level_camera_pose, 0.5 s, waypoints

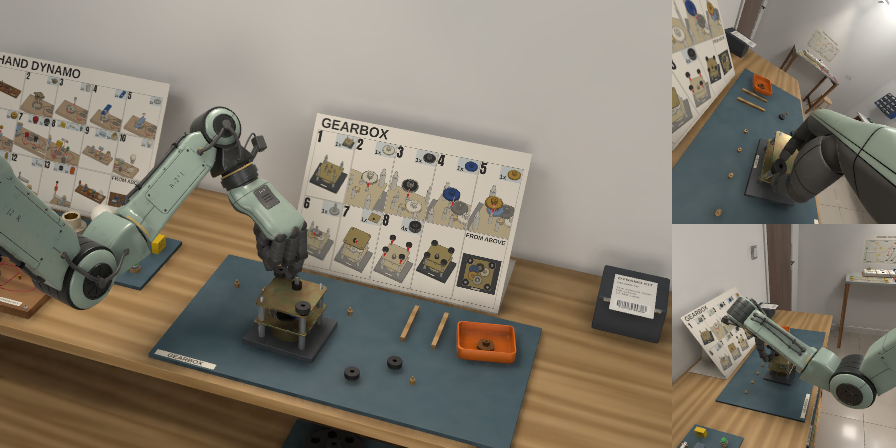R -55 963 1399, 2 100 -1, 80 -2 -61, 12, tips 19 36 148, 20 79 150, 8 54 76, -13 51 68. Camera 1944, 2 53 85, 100 -4 0
R486741600502600499580498439012t500500500i500500500m500500500r500500500

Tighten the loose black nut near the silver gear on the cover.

R486740600501600499595498470015t501496500i500501500m500499504r500499504
